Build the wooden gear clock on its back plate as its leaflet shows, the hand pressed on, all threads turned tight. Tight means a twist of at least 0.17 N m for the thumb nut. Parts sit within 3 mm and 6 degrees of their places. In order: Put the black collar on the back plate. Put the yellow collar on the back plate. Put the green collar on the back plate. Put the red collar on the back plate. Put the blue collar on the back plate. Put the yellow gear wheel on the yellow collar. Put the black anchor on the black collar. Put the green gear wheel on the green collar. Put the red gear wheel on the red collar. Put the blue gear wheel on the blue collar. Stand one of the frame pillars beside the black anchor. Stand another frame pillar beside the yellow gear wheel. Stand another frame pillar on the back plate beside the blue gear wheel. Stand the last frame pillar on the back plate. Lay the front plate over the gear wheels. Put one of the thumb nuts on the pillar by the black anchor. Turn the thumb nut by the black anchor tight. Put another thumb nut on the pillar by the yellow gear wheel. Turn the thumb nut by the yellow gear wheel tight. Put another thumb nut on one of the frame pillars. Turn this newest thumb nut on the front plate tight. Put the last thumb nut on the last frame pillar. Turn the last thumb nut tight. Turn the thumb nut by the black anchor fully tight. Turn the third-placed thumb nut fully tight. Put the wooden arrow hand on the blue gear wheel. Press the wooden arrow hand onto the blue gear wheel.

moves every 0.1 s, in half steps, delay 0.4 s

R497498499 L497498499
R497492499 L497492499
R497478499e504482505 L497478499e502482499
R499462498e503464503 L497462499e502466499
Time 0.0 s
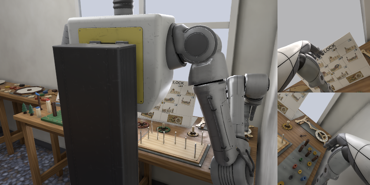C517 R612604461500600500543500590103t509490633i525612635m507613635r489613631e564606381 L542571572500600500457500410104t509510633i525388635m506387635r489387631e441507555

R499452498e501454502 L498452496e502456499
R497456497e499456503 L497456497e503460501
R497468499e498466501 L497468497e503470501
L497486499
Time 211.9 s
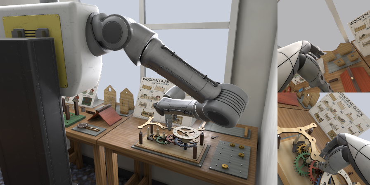C517 R535626500503600501507499600009t517538634i525564635m507564635r489547560e558557392 L427561593500600500467500406104t509510633i525388635m506387635r489387631e331493550

R499504498t500525490
Rt500525490
Rt500525490
Rt500525490
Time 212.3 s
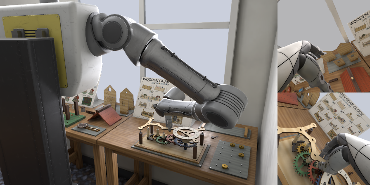C517 R535627500503600501507498600009t517538634i525564635m507564635r489547560e558558392 L427561593500600500467500406104t509510633i525388635m506387635r489387631e331493550

Rt500525490
R497500499499502498500t500525490
R497502499t500525490i498488496
R497504499499502498500t500525490
R497504499t500525490
R499506498t500525490i498487495m499487494
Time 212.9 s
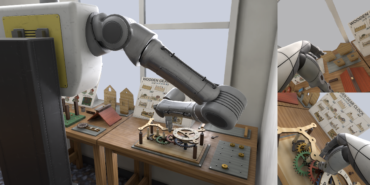C517 R535628500503600501507498600009t517538634i525564635m507564635r489547560e557559392 L427561593500600500467500406104t509510633i525388635m507387635r489387631e331493550

R499506498t500525490
Rt500525490
Rt500526490
Rt500526490
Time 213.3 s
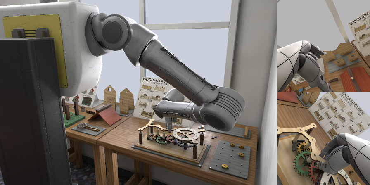C517 R535629500504600501508499600009t517538634i525564635m507564635r489547560e557560392 L427561593500600500467500406104t509510633i525388635m506387635r489387631e331493550

Rt500526490
Rt500526489
R498502496t500526489i498488496
R498496496t500526489
R498492496t500526490
R499492498t500525490
R499494498t500525489
Rt501526489
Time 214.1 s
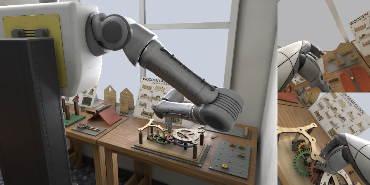C517 R535629500504600501508499600009t517538634i526564635m507564635r489547560e557560392 L427561593500600500467500406104t509510633i525388635m506387635r489387631e331493550

Rt501526489
Rt501525490
R499498498t501525490
R501498497499500503500t501525490
